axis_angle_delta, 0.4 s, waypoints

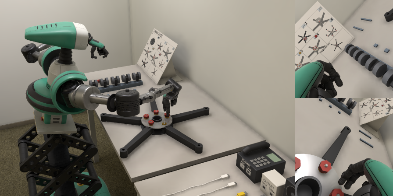R 545 -183 77, 0 0 -100, 27 96 0, 35, tips 15 22 124, 24 72 125, 7 72 125, -10 40 66, -22 39 59. L 356 462 182, 1 1 -100, -97 26 -1, 21, tips 17 -22 107, 17 -72 108, 7 -44 75, -9 -40 66, -22 -39 60. Base. Camera -85 -1573 954, 31 83 -46, 93 -37 -3

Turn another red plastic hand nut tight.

right position: 0.0 0.0 -0.5; rotation: 0.00 0.01 1.00 52.4; thumb: 0.0 -0.1 0.0; index: 0.0 -0.1 0.0; ring: 0.0 0.0 0.0; little: 0.0 0.0 -0.1
left position: 0.0 0.0 0.0; thumb: -0.1 -0.1 0.0; index: 0.0 0.1 0.0; middle: -0.1 0.0 0.0; ring: 0.0 0.1 0.0; little: 0.0 0.0 -0.1
base: 0.0 0.0 0.0
